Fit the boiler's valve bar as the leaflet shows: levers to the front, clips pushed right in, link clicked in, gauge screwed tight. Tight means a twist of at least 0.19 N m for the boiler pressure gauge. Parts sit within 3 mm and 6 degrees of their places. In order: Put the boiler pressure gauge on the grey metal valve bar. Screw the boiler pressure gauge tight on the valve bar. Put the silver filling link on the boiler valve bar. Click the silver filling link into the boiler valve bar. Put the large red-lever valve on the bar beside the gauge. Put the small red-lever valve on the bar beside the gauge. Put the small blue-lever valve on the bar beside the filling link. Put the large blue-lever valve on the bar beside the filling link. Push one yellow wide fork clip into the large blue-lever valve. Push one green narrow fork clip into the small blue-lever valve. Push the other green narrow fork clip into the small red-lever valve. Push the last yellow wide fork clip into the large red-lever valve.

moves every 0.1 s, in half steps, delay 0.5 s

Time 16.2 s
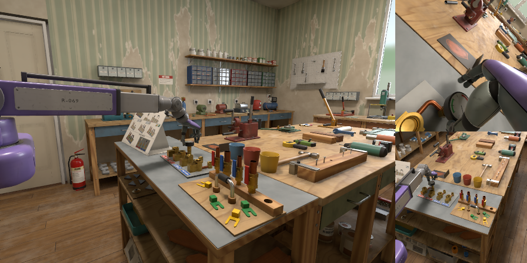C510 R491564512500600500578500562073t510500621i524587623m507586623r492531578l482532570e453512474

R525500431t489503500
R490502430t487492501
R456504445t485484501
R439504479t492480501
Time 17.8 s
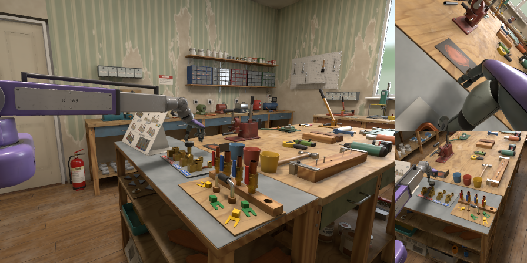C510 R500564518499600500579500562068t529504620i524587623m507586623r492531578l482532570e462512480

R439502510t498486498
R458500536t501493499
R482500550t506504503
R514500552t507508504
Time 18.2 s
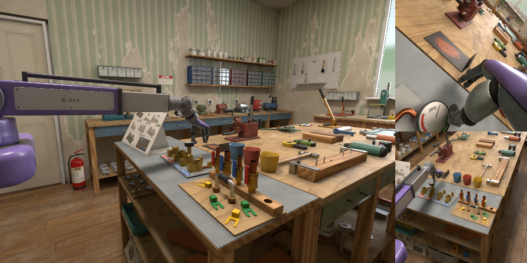C510 R500564506499600500579501561059t509514619i524587623m507587623r492531578l482532570e461512469

R540498541t507511503
R557500514t502512501
R564500483t497510500
R547500452t492508500
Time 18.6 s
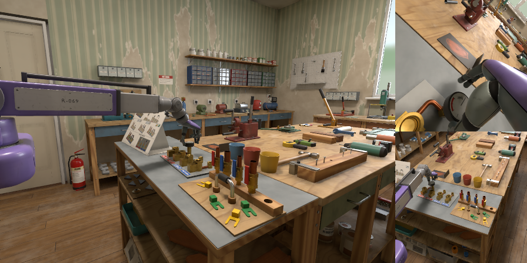C510 R491564514500600500578500562074t511498619i524587623m507587623r492531578l482532570e453513474

R524502434t490501501
R486504433t487492501
R456504445t488484501
R437506465t491476502
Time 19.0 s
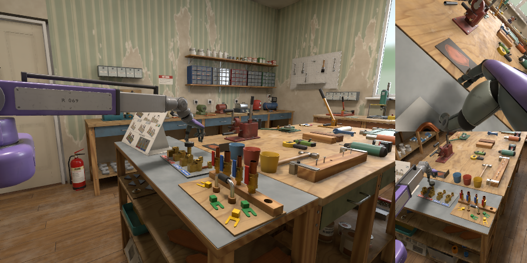C510 R501564516499600500579500561057t526515621i524587623m507587623r492531578l482532570e462512480

R433504483499496498500t499478501
R457502493499486498500t503486500
R482500496500470500500t505499500
R498498499501442502500t506505500
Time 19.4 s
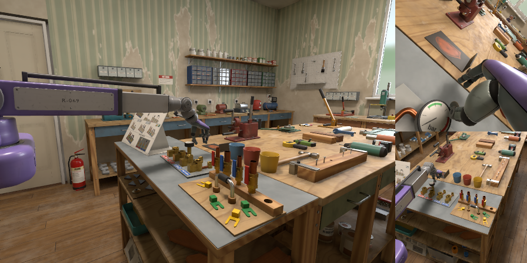C510 R500564506499600500579500562049t510523620i524587623m507587623r492531578l482532570e461512469

R498498501501418502500
R498498501500404500500t502503500
R496496501502398499500
R496496501502398501500
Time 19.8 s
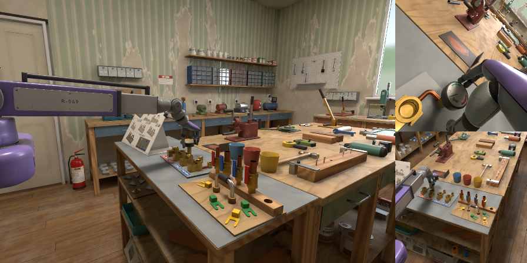C510 R490565504500600500568500574069t512503622i524587623m507587623r492531578l482532570e454513465

R498496499501406502500
R498496499501428502500
R498496499501452504500
R499498498501476504500
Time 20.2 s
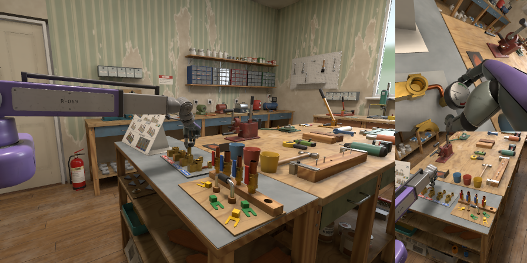C510 R490565505501600499514501599064t515508622i524587623m507587623r492531578l482532570e468513462

hold
hold
hold
Rt500502500i500497500m500497500
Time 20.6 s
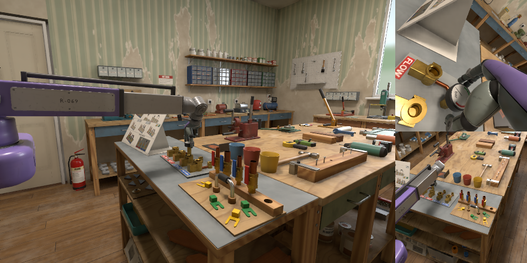C510 R489565505501600500462500592064t515508622i524587623m507587623r492531578l482532570e482513467

R499498498t500505500i500494500m500493500
Rt500508500i500491500m500490500
Rt500510500i500490500m500489500
R499498498t500508500i500490500m500493500
Rt500506500i500499500m500501500
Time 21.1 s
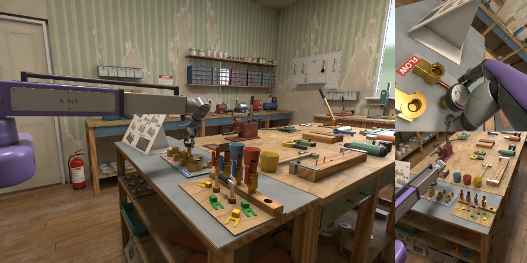C510 R489565505500600500459500591061t515509622i524585623m507585623r492531578l482532570e483513467

Rt501510498i499493499m499492498r500500498l501500499
Rt503527492i498484497m499483494r500499496l501499496
Rt504538485i498476495m499475491l502499496
Rr500499496l502499496
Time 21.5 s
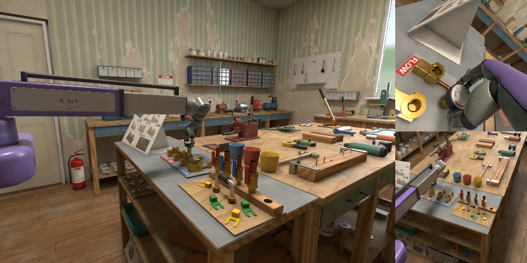C510 R489565505500600500459500591045t515516622i524577623m507577623r492531578l482532570e483513467

R499498498499506498500t505541483i497474494m499474491r500499496l502500496
R499498498500516500500r500499496l501499496
R499498498500528500500r500499496l501499496
R501500498502540499500t507542482r500499496l500499496
R501500498502550499500t508540483i497476494m500475491r500499496
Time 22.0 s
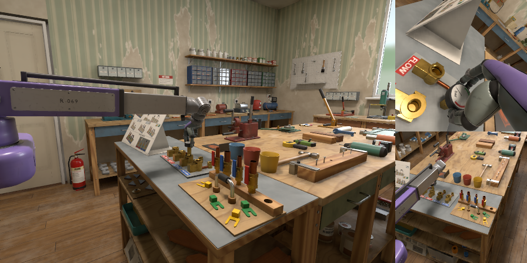C510 R489565505500600500459500591042t515519622i525575623m506575622r492530574l483531565e483513467

R501498498500554500500t508539485i497478495m500476492r500499496
R501498498499552498500t509537486m499477492r500499496l500501499
R501498496501546498500t511536487i497480496r500500496
R503498495502530499500t512534487i497481496m497478492l500501499
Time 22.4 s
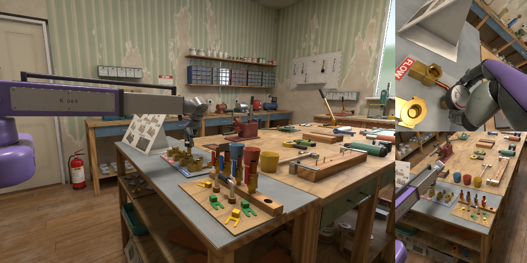C510 R489565505500600500476500597042t512518622i524574623m506575623r492529570l484530560e479513465

R505498497500514500500t515532489i497483497m497478493
Rt517530490i496485497r500501497
Rt518530490m497479493
Rt519528491i496486497m497480494
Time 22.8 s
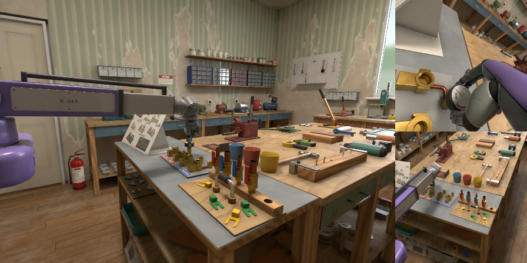C510 R489565506500600500513500599041t507519621i525573623m509576623r492528566l483531557e469513463

Ri496487497
Rt517528491
R505498495t509515497i498493499m498490497r500500499
Rt498500500i500499500m501500500r500500501
